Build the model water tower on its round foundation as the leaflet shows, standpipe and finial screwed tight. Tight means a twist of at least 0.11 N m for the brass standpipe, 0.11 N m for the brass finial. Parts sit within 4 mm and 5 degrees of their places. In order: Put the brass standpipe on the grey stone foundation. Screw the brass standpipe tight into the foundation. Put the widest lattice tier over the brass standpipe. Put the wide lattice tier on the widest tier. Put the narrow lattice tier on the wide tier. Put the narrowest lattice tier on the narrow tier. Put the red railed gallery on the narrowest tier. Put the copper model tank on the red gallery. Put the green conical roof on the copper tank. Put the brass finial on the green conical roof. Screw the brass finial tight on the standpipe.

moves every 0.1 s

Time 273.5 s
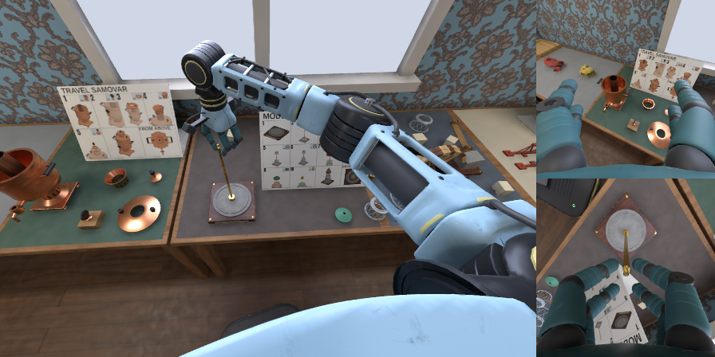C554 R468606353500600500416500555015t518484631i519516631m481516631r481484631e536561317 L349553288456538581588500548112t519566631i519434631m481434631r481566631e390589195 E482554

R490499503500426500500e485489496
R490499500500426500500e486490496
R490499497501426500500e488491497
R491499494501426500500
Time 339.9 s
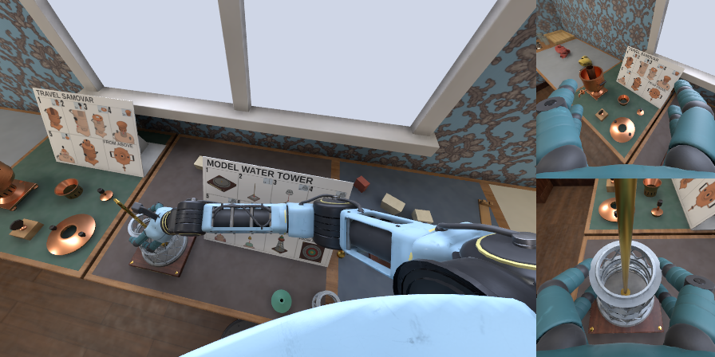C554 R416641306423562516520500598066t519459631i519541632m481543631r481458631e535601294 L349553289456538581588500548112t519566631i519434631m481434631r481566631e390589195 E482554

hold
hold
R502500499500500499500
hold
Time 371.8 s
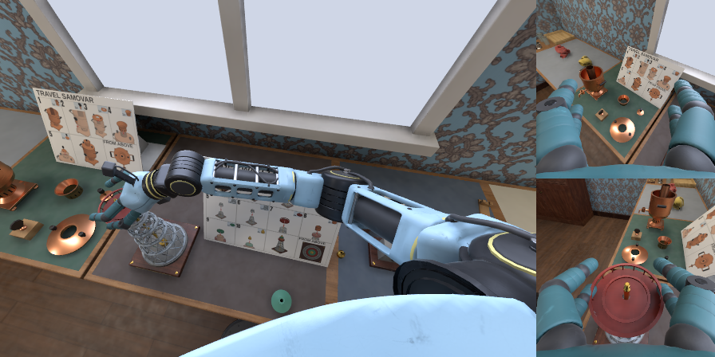C554 R412606306411545496494498600065t519459632i519541631m481550630r481453630e537592304 L349553289456538581588500548112t519566631i519434631m481434631r481566631e390589195 E482554

R502522499
R502518499
R502511499
hold
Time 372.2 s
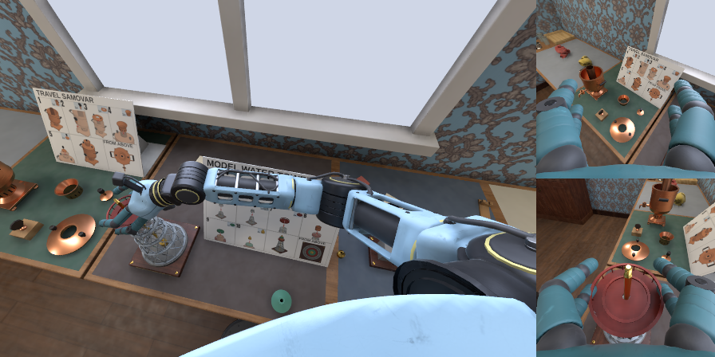C554 R412613306411545496494498600065t519459632i519541631m481550630r481453630e538594302 L349553289456538581588500548112t519566631i519434631m481434631r481566631e390589195 E482554

hold
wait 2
R501500500
R501502500
R501504500
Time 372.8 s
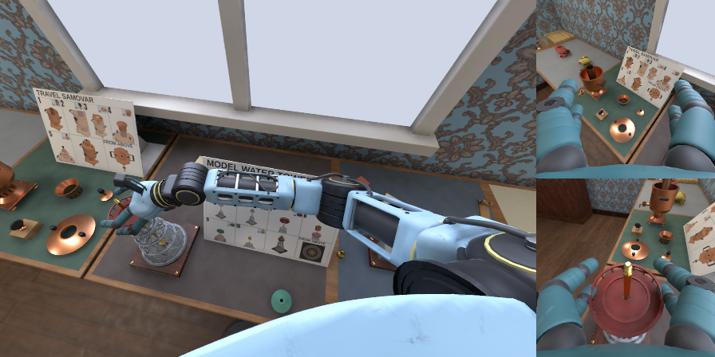C554 R412614306411545496494498600065t519459632i519541631m481550630r481453630e538595302 L349553289456538581588500548112t519566631i519434631m481434631r481566631e390589195 E482554

R501505500
hold
R502502500
hold
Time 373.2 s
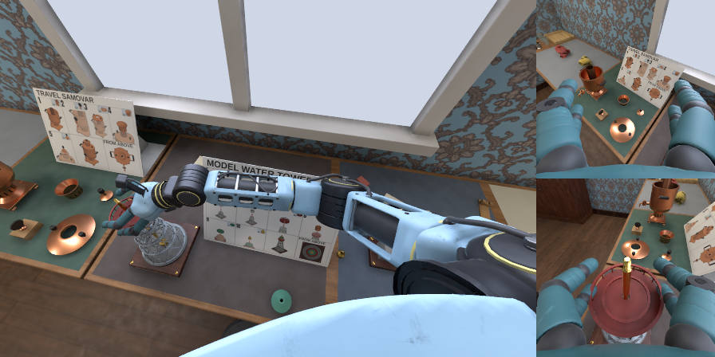C554 R412615307411544496494498600065t519459632i519541631m481550630r481453630e537595302 L349553289456538581588500548112t519566631i519434631m481434631r481566631e390589195 E482554

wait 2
R502499499t500492499i500508500m500457494r500541494
R502498499t500480499i500520500m500467502r500530502
R503498499t500480500i500523500m500474506r500524506
Rm500478507r500519507
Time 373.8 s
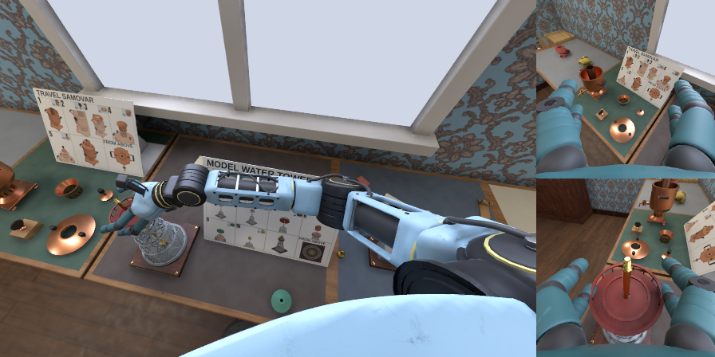C554 R412615307411545496494498600096t519444631i519555632m481551633r481452633e538595302 L349553289456538581588500548112t519566631i519434631m481434631r481566631e390589195 E482554

R502498500500500501500t500491500m500480506r500516506
R501499499m500483505r500514505
R500499499m500485504r500512504
Rm500488502r500511503
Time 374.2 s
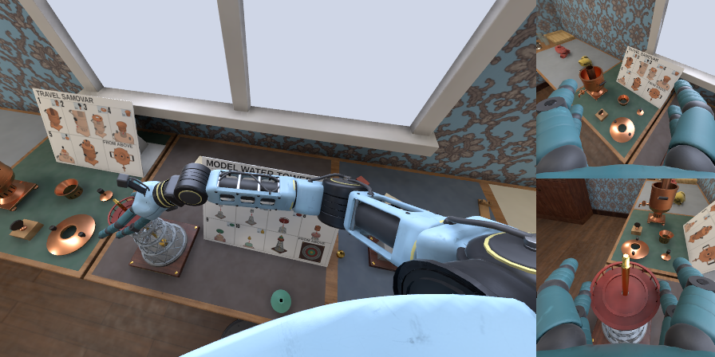C554 R412615307410544496494498600112t519435631i519565631m481552637r481446636e538595302 L349553289456538581588500548112t519566631i519434631m481434631r481566631e390589195 E482554

Rm500490501r500510502
R500500498m500492500r500508501
Rm500495500r500506500
Rm500498500r500504499
Rm500500499r500501499
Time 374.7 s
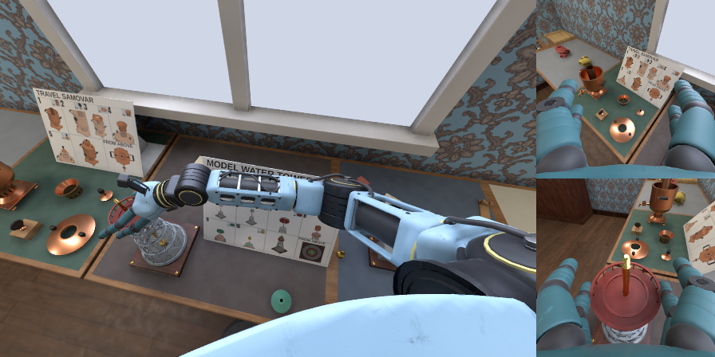C554 R413615307410544496494499600112t519434631i519565631m481553635r481446636e538595302 L349553289456538581588500548112t519566631i519434631m481434631r481566631e390589195 E482554

R501499499m500502499r500498498
Rm500504498r500496498
Rm500506498r500494498
Rt500497499i500503499m500511496r500488496
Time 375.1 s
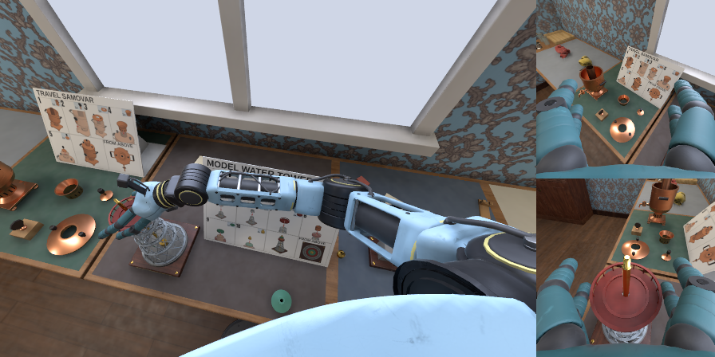C554 R413615306410544496494498600112t519434631i519565631m481557634r481443634e539595302 L349553289456538581588500548112t519566631i519434631m481434631r481566631e390589195 E482554

Rm500511496
Rt500498499r500491497
hold
hold
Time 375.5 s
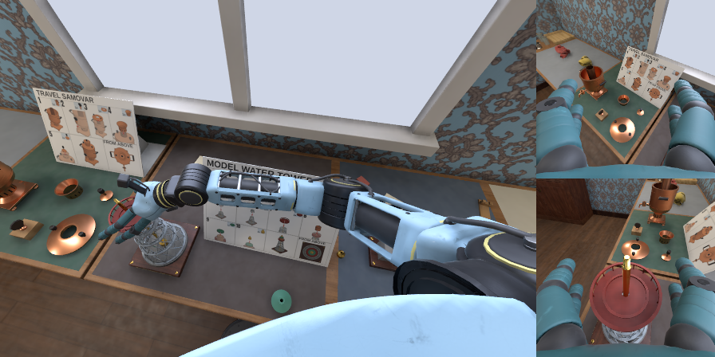C554 R413615307410544496494499600112t519432630i519567630m481567630r481432630e539595302 L349553289456538581588500548112t519566631i519434631m481434631r481566631e390589195 E482554

hold
Rm500501500
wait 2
R505492499t500497498i500503498m500503498r500497498e503496505
R510484500
R517474500i500503499m500502499
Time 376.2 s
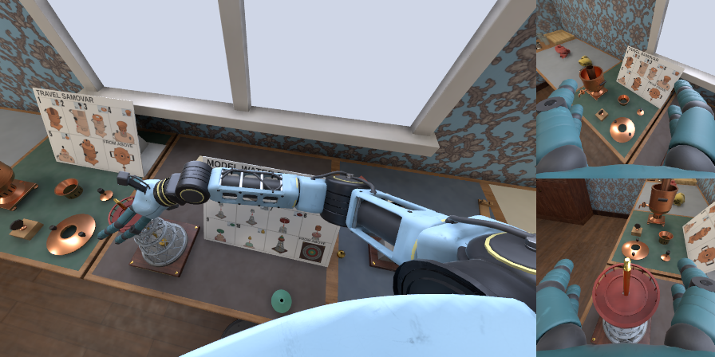C554 R415612307410544496495498600112t519430629i519570629m481570629r481430629e540594303 L349553289456538581588500548112t519566631i519434631m481434631r481566631e390589195 E482554

R522467502500501500500t500506502i500495502m500494502r500506502
R530464505500507498500t500511503i500490503m500490503r500511503
R539464510500514497500i500489502m500489502r500510502
R550469519499524495500t500513501i500488501m500487501r500514501
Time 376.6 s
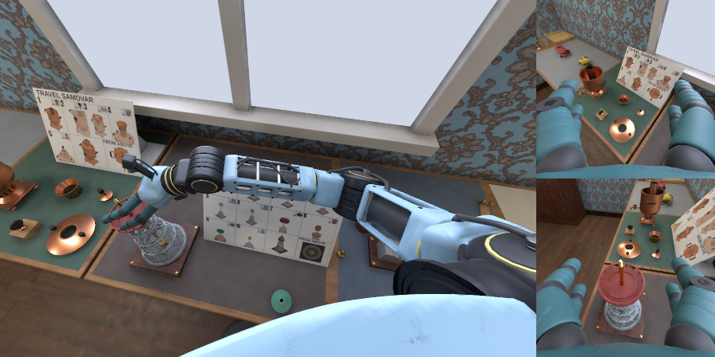C554 R427599310412547508508499600102t519441631i519560631m481559631r481441631e549594305 L349553289456538581588500548112t519566631i519434631m481434631r481566631e390589195 E482554

R560475527499533494500t500512500i500488500m500488500r500513500
R566481533498537493500t500511500i500488500m500488500r500512500e528507495
R569484535497539493500t500502500i500496501m500496501r500504501e526504496
R570487535497537494500t500512501i500481501m500480501r500519501e525500498
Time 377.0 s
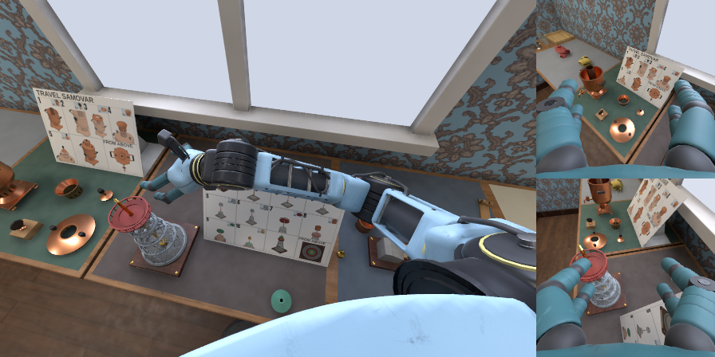C554 R446594321424554537543500590084t519450631i519550632m481550632r481450631e557596304 L349553289456538581588500548112t519566631i519434631m481434631r481566631e390589195 E482554

R570490535496536494500t500503500i500495500m500495500r500505500e524499498
R571492535496533494500t500514500i500479499m500479499r500521499e524497499
R572494534495532494500t500498499i500502499m500503499r500497499e525496499
R573496534495530495500i500505499m500506499r500494499e528495498
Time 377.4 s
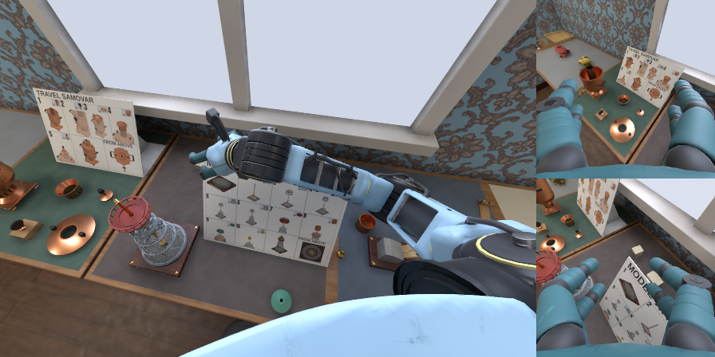C554 R470592333446560559573500568063t519459632i519538632m481537632r481463632e566596303 L349553289456538581588500548112t519566631i519434631m481434631r481566631e390589195 E482554

R573498533495528496500e531494496
R573500532495525496500e535493494
R574502531495524496500e538491491
R575505529495522497500m500501500e542489488
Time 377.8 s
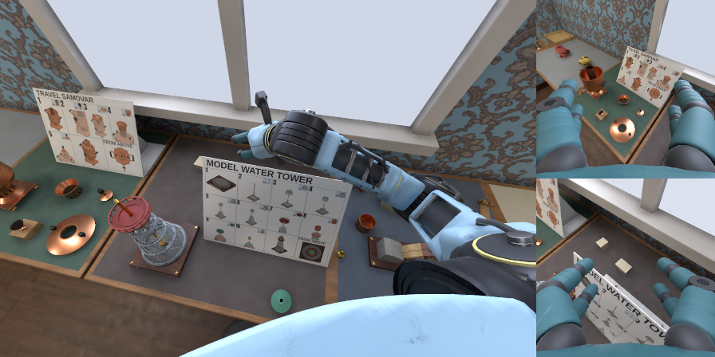C554 R495592345466566567590501544075t519454631i519546631m481546631r481454631e578593301 L349553289456538581588500548112t519566631i519434631m481434631r481566631e390589195 E482554

R575507528496520497500e546486484
R576510526496518497500e549483479
R576513524496516498500e551478474
R577517521496513498500
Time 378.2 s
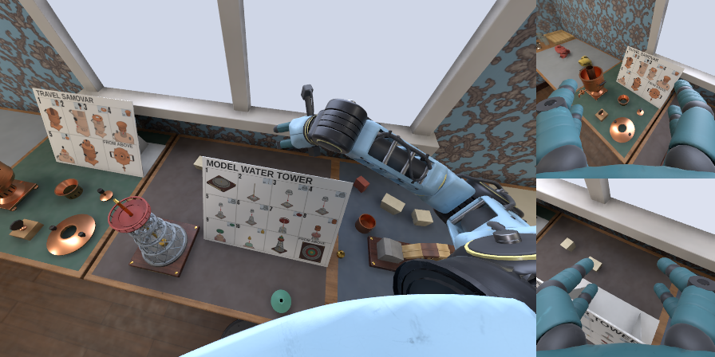C554 R520596354481570569597501526075t519454631i519546631m481546631r481454631e595588294 L348553289456538581588500548112t519566631i519434631m481434631r481566631e390589195 E482554

R576520518496511498500
R573522513497509499500
R569524509497508499500
R559525504497505499500e533456467
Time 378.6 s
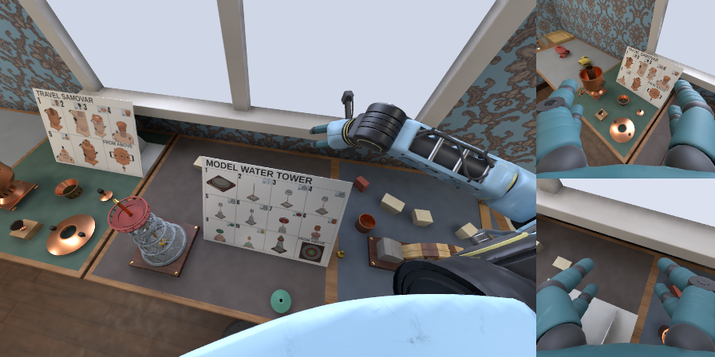C554 R544604359489573568599501515075t519454631i519546631m481546631r481454631e612574282 L348553289456538581588500548112t519566631i519434631m481434631r481566631e390589195 E482554

R550525500e519488464
R545527496498501499500e508515460
R548532492498501499500e503529451
R554540485e499529443
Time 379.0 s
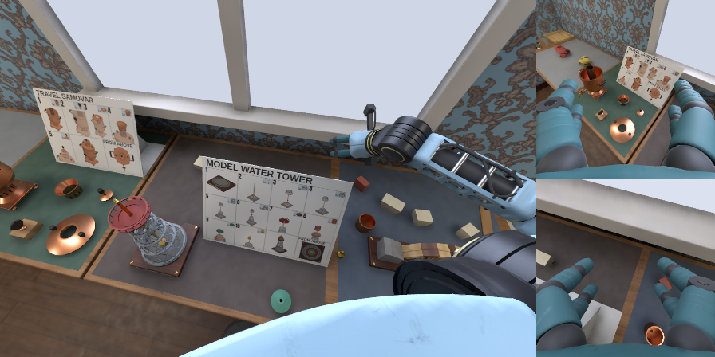C554 R559613358489574566599501515075t519454631i519546631m481546631r481454631e618574268 L348553289456538581588500548112t519566631i519434631m481434631r481566631e390589195 E482554

R555548477498499498500
R552553468498497498500
R545556461498495498500e489515436
R538557455499493499500e479520435
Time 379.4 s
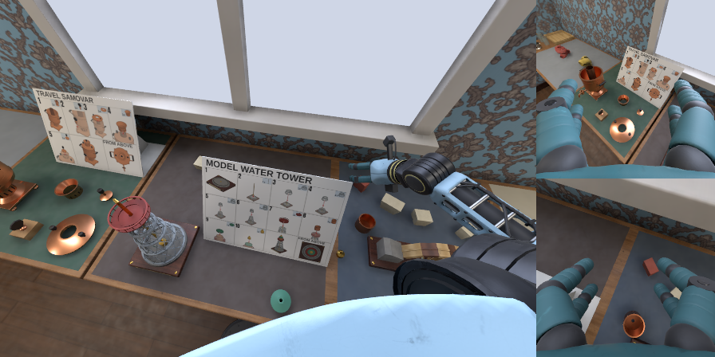C554 R576631349487576564598500519075t519454631i519546631m481546631r481454631e616581247 L348553289456538581588500548112t519566631i519434631m481434631r481566631e389589195 E482554

R529556450499491499500e470523435
R522555446499489499500e465521439
R515549448499489500500e466515449
R510541455499490500500e471510461
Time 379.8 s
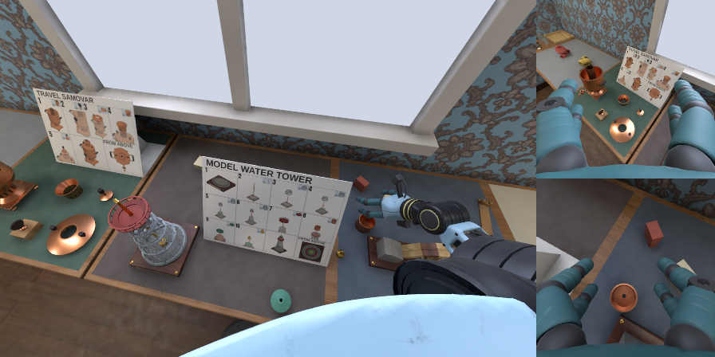C554 R583649332480576561595500531075t519454631i519546631m481546631r481454631e606588227 L348553289456538581588500548112t519566631i519434631m481434631r481566631e389589195 E482554

R506528469500493500500e480506475
R503516483e489503488
R501506494500498500500e496502496
hold
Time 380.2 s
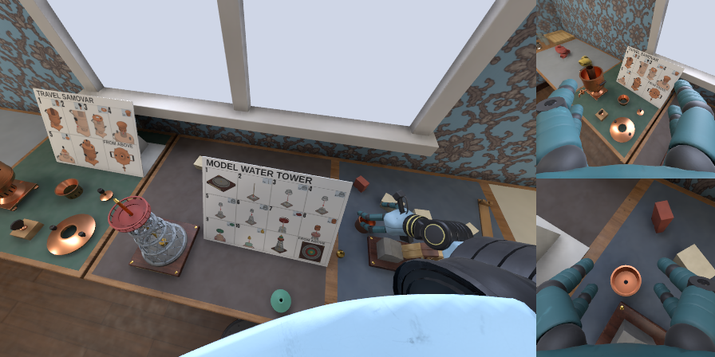C554 R584655326477576560593500536075t519454631i519546631m481546631r481454631e601589220 L348553289456538581588500548112t519566631i519434631m481434631r481566631e389589195 E482554

hold
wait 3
R500500500
R499501500
hold
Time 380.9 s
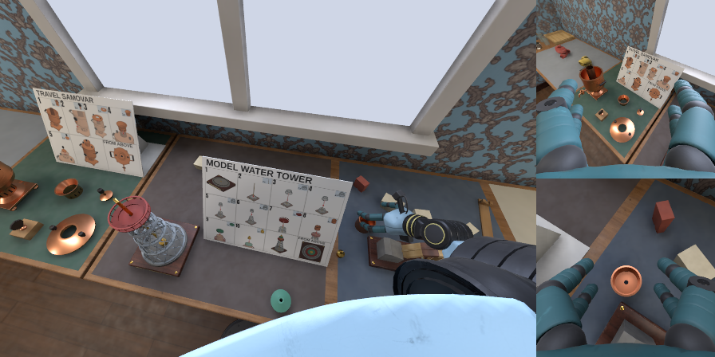C554 R584655326477576560593500536075t519454631i519546631m481546631r481454631e601589220 L348553289456538581588500548112t519566631i519434631m481434631r481566631e389588195 E482554

hold
hold
R499510503
R499520506
R498525508
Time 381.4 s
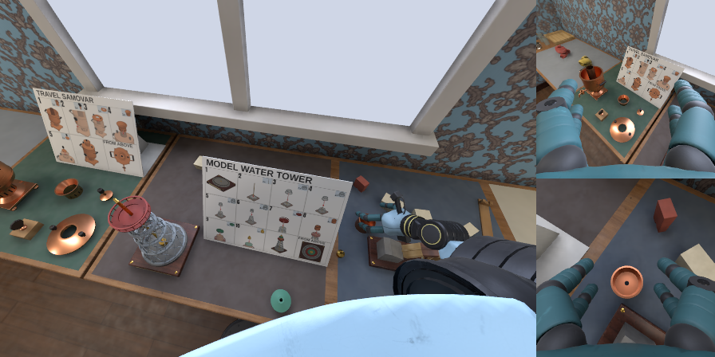C554 R584658327477576560593500536075t519454631i519546631m481546631r481454631e600591222 L348553289456538581588500548112t519566631i519434631m481434631r481566631e389589196 E482554

R498524507t500505500i500495500m500495500r500506500
R498521505
R499519504t500505500i500495500m500495500
R499513502t500503500i500495500m500495500r500505500
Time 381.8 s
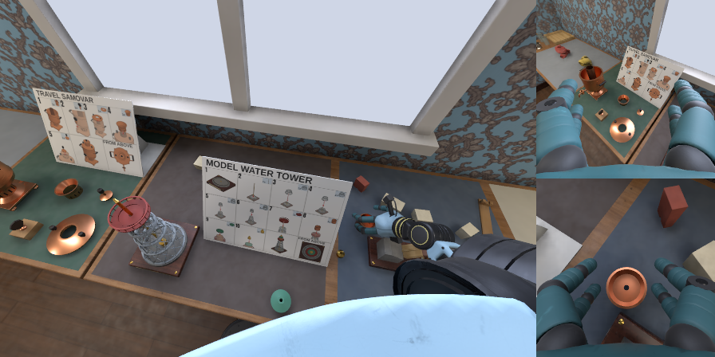C554 R583665329476576560593500536067t519459631i519542631m481542631r481459631e599595225 L348553289456538581588500548112t519566631i519434631m481434631r481566631e389588195 E482554

R500507501t500508499i500487499m500488499r500512499
Rt500501500i500499500m500499500r500501500
Rt500505500i500495500m500495500r500505500
Rt500511500i500495500m500500501r500500501
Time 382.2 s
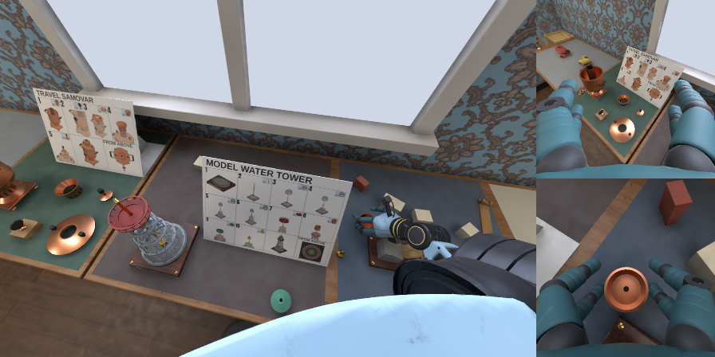C554 R583667329477576560593500536056t519464631i519536631m481536631r481465631e599595226 L348553289456538581588500548112t519566631i519434631m481434631r481566631e389589195 E482554

Rt500503500i500498500m500498500
Rt500506499i500488498m500487498r500512498
Rt500512497i500475494m500472493r500527493
Rt500523493i500462486m500459485r500540485
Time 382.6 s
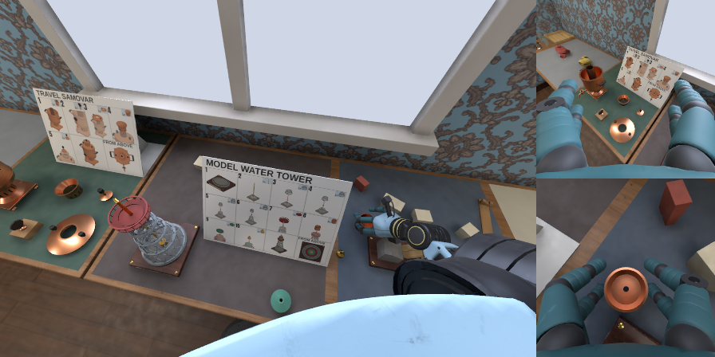C554 R583667329477576560593500536037t519472630i519525630m481534631r481467631e599595226 L348553289456538581588500548112t519566631i519434631m481434631r481566631e389588195 E482554

Rt500521492i500467485m500458483r500542483
Rt500512495i500482491m500460484r500540484
Rt500487505i500523509m500491500r500508500
Rt500487506i500525511m500490500r500509500
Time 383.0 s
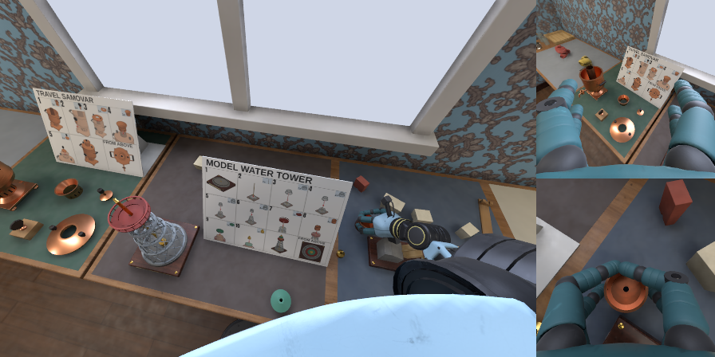C554 R583667329477576560593500536000t519487625i519502621m481533631r481468631e599595226 L348553289456538581588500548112t519566631i519434631m481434631r481566631e389588195 E482554

Rt500488506m500488500r500511500
Rm500486499r500513499
Rm500484499r500515499
Rm500482498r500517498
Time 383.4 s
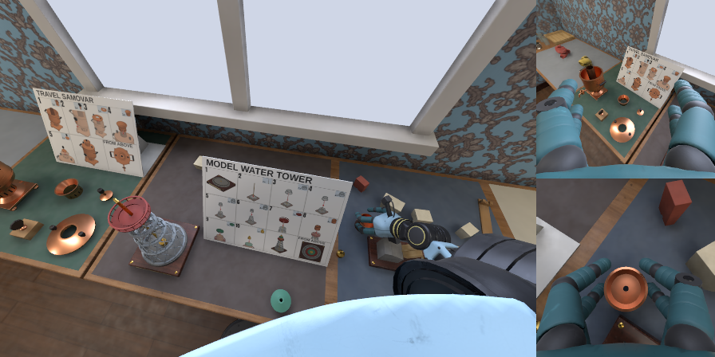C554 R583667329477576560593500536033t519475631i519524631m481534633r481467632e599595226 L348553289456538581588500548112t519566631i519434631m481434631r481566631e389589195 E482554

Rm500481497r500518498
R500496500m500479496r500520497
R500489500m500478495r500521496
R500477502500499500500m500477495r500522495
R499464504500498500500m500475494r500524494
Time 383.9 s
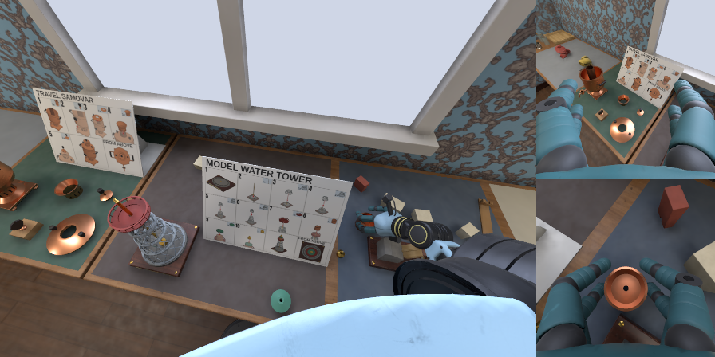C554 R583664329477576560593500536033t519475631i519524631m481533633r481467633e599594225 L348553289456538581588500548112t519566631i519434631m481434631r481566631e389588195 E482554

R495457512500495500500m500474493r500525493
R487454525500490500500m500472492r500526493
R480455537500486500500m500471492r500528492e524493538
R474457543500485500500m500470491r500529491e524494549
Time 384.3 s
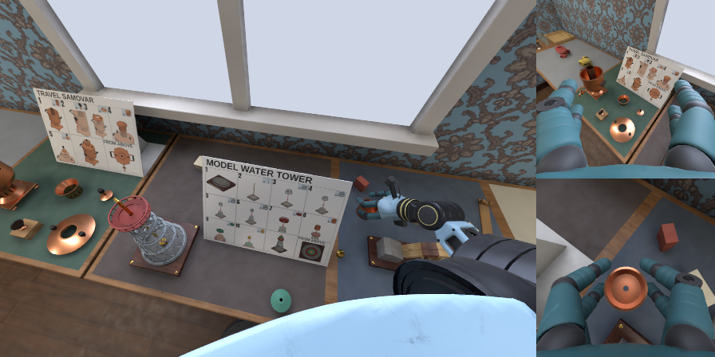C554 R579649336471577557589500545033t519475631i519524631m481533633r481467633e605592231 L348553289456537581588500548112t519566631i519434631m481434631r481566631e389589196 E482554

R470458544500485500500m500469490r500530490e521493554
R465458542500485500500m500467489r500531490
R462458538501485500500m500466488r500532489
R459457534501485500500m500465487r500534488
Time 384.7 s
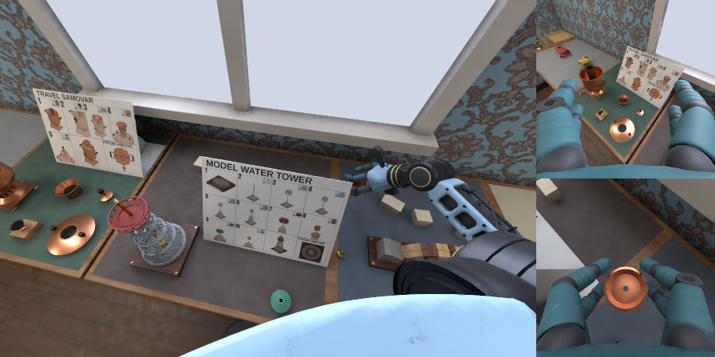C554 R567636350462577551580500560033t519475631i519524631m481533632r481467632e611590249 L348553289456538581588500548112t519566631i519434631m481434631r481566631e389589195 E482554

R456457530501486501500m500464486r500535487
R454457526501486501500m500463485r500536486
R451458521501487501500m500462485r500537486
R449458516500487500500m500462484r500539485
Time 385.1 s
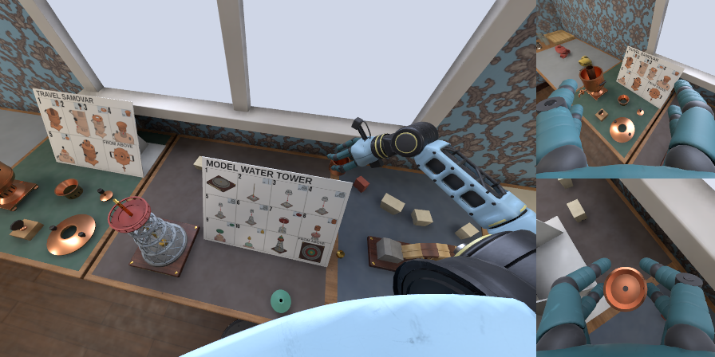C554 R551622360454577545569500572033t519475631i519524631m481532632r481467632e612585267 L348553289456538581588500548112t519566631i519434631m481434631r481566631e390589195 E482554

R447459510500488501500m500461484r500540484
R446460505500488501500m500460484r500541484
R444461499501489501500m500459483r500542483
R443462494501489501500r500543483
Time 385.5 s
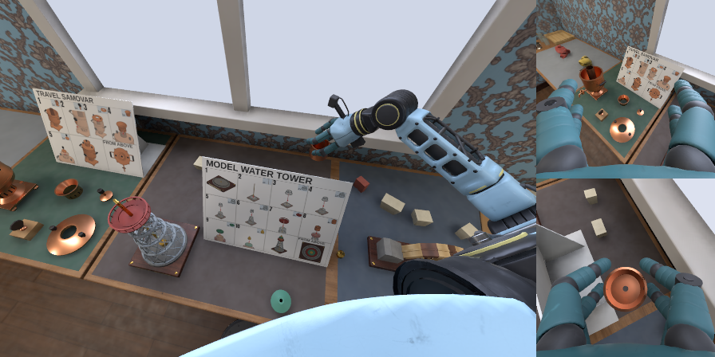C554 R533608362448577538559500581033t519475631i519524631m481532632r481467632e608582282 L348553289456538581588500548112t519566631i519434631m481434631r481566631e390589195 E482554

R441464489501489501500m500458482r500543482
R440467485500489501500m500457482r500544482
R440469481500490501500r500545481
R441471477500490501500m500456481
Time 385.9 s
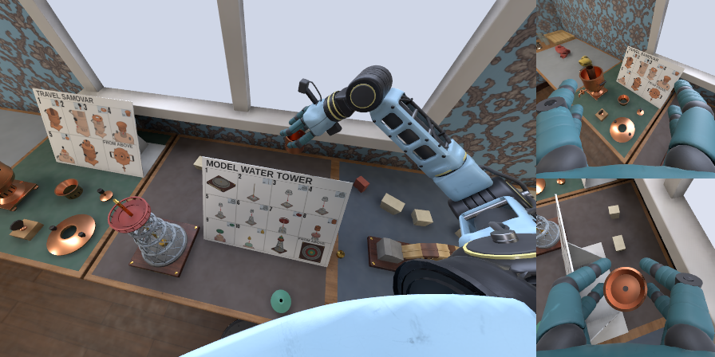C554 R513597358444577531549500587033t519475631i519524631m481532632r481467632e597585294 L348553289456538581588500548112t519566631i519434631m481434631r481566631e390589195 E482554

R442473474501491501500
R443476471501491501500
R443478470501492501500
R443480468500492501500
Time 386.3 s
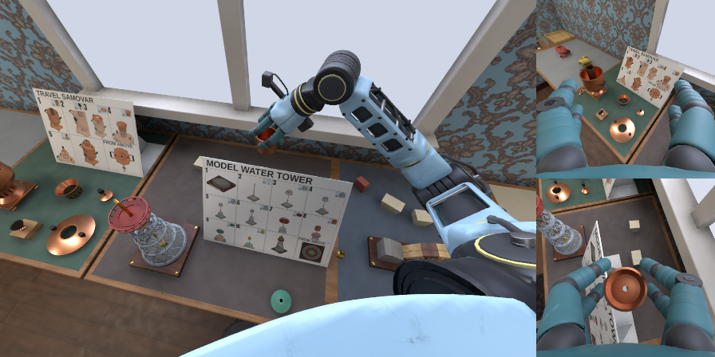C554 R493589348441577526540499592033t519475631i519524631m481532632r481467632e584586303 L349553289456538581588500548112t519566631i519434631m481434631r481566631e390589195 E482554

R443482466500492501500
R444484464500493501500
R445487463500493500500
R446489461500494500500
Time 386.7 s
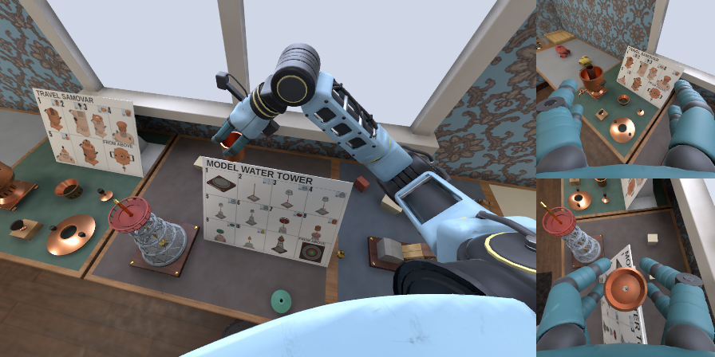C554 R472583335439577520531500595033t519475631i519524631m481532632r481467632e564586311 L349553289456538581588500548112t519566631i519434631m481434631r481566631e390589195 E482554

R446491461500494501500
R446494460500495501500
R446496460500495501500
R446498460500495501500
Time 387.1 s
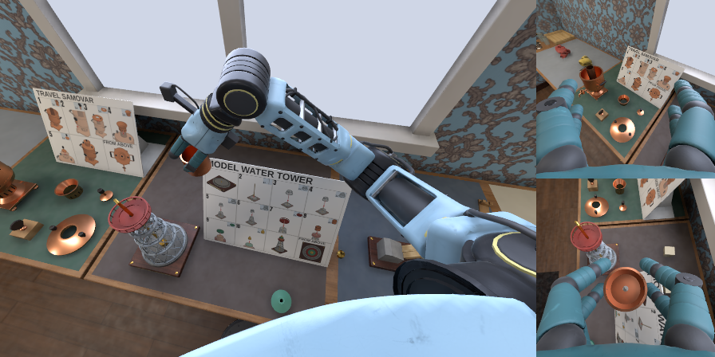C554 R455582323438577517526500597033t519475631i519524631m481532632r481467632e551585312 L349553289456538581588500548112t519566631i519434631m481434631r481566631e390589195 E482554

R446501460500496501500
R446503460500496501500e453493493
R450505463e458493492
R459505469500497501500
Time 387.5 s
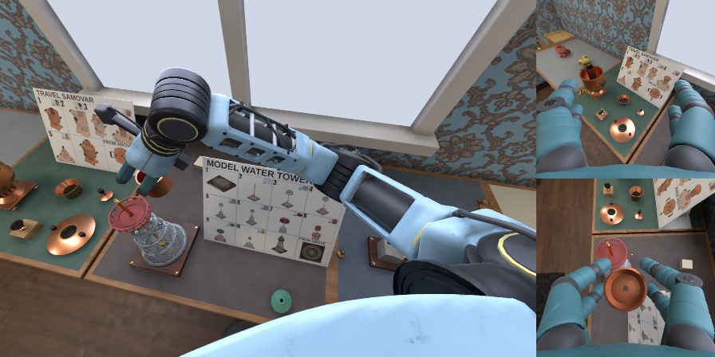C554 R437583310438577514521500598033t519475631i519524631m481532632r481467632e535582310 L349553289456538581588500548112t519566631i519434631m481434631r481566631e390589195 E482554

R472504478
R485502488
hold
hold
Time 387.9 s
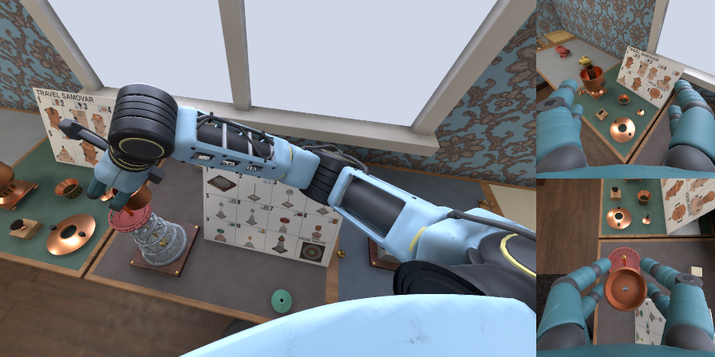C554 R429584305437577513520500598033t519475631i519524631m481532632r481467632e529581308 L349553289456538581588500548112t519566631i519434631m481434631r481566631e390589195 E482554

R502499499
hold
hold
hold
R503499499
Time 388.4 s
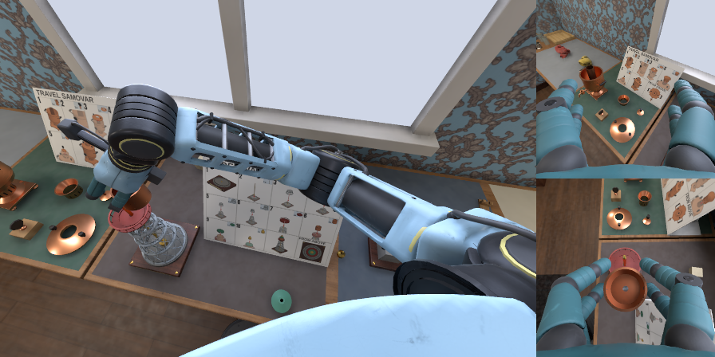C554 R429584304437576513520500598033t519475631i519524631m481532632r481467632e529581308 L349553289456538581588500548112t519566631i519434631m481434631r481566631e390589195 E482554

hold
hold
R502499499
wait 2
R495499500
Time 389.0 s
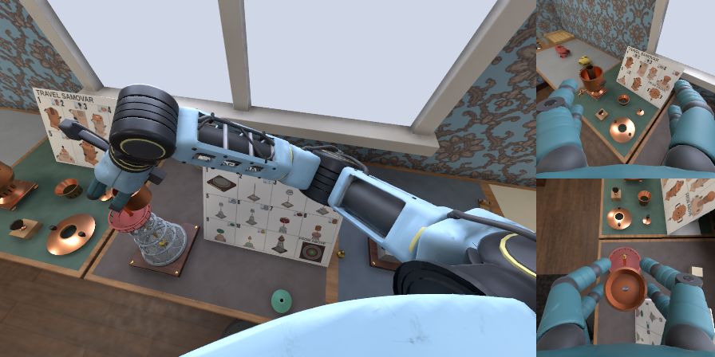C554 R429584304437576513520500598033t519475631i519524631m481532632r481467632e529581308 L349553289456538581588500548112t519566631i519434631m481434631r481566631e390589195 E482554

R486500502
R476500504
R469500505
R465501505
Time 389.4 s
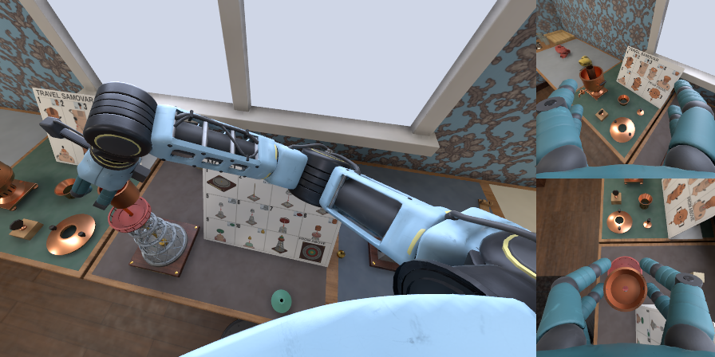C554 R420584306437577513520500598033t519475631i519524631m481532632r481467632e523579306 L349553289456538581588500548112t519566631i519434631m481434631r481566631e390589195 E482554

R467504505
R477507504
R489511502
R497513500
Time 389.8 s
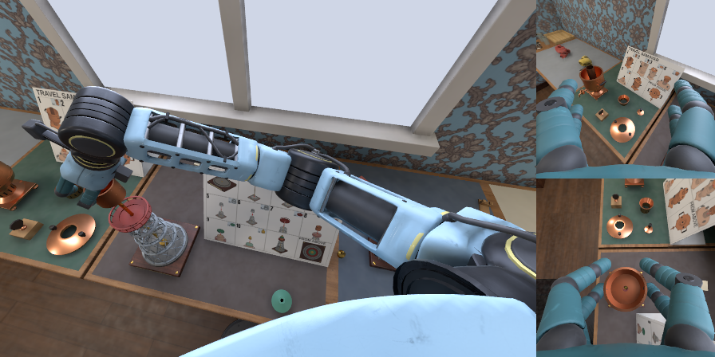C554 R413587307437577513520500598033t519475631i519524631m481532632r481467632e517577303 L349553289456538581588500548112t519566631i519434631m481434631r481566631e390589195 E482554

R501515499
R501518499
R501520499
R501523499
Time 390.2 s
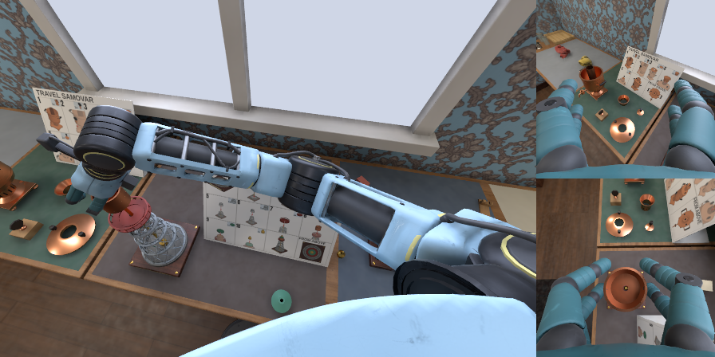C554 R412594307437576513520500598033t519475631i519524631m481532632r481467632e518580302 L349553289456538581588500548112t519566631i519434631m481434631r481566631e390589195 E482554

R502525499e506509498
R502526499
R502525499500500501500
R502522499
